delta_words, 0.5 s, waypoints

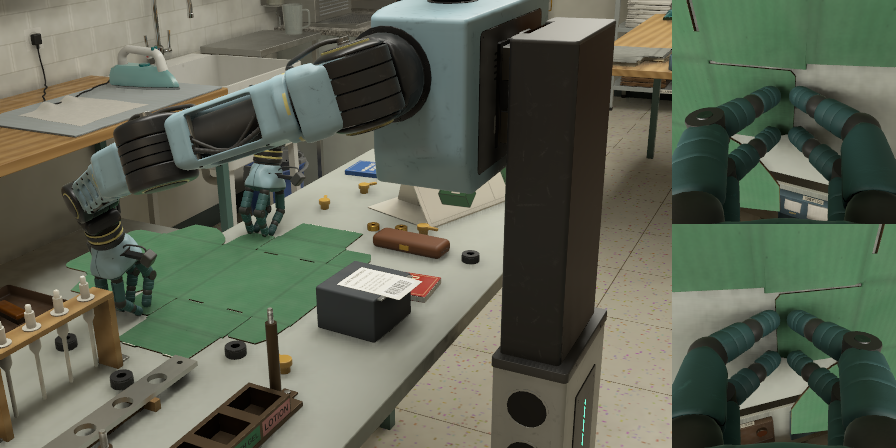R -180 644 1662, -14 96 -23, -49 -27 -83, 5, tips 19 -11 131, 19 10 131, -19 10 131, -19 -11 131. L -372 643 1330, 14 96 24, -49 28 -83, 6, tips 18 12 132, 19 -10 131, -19 -10 131, -19 12 132. Base. Camera 662, -1 36 93, 100 4 0

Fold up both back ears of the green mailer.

R left 4 up 10 near 7 tipaway 0 open 2t500500500i500500500m500500500r500501500 L right 4 up 10 away 7 tipaway 0 open 1t500500500i500501500m500501500r500500500 B500500500
